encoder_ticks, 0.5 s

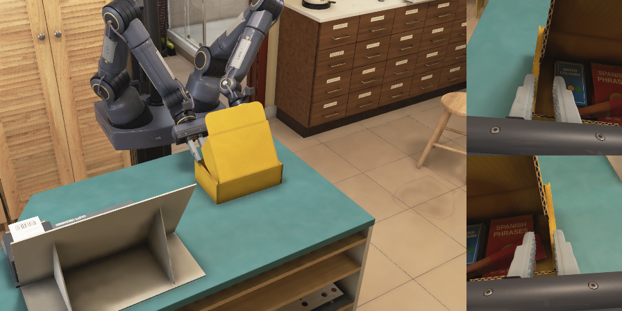R joints -33 37 -8 124 -134 43 148, 527 -60 977, 86 1 -51, -1 -100 -4, 20. L joints 8 33 27 129 -140 53 132, 523 142 975, 86 3 -52, 5 -100 4, 20. Torso joints 518. Base. Camera 1795 -643 1884, -74 40 -54, 47 88 2
1667,2473,1956,3457,518,2543,3736,20,2144,2428,2350,3520,455,2646,3554,20,518,0,0,2048

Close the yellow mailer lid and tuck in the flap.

1664,2458,1957,3472,520,2542,3728,20,2153,2406,2356,3529,464,2625,3554,20,518,0,0,2048
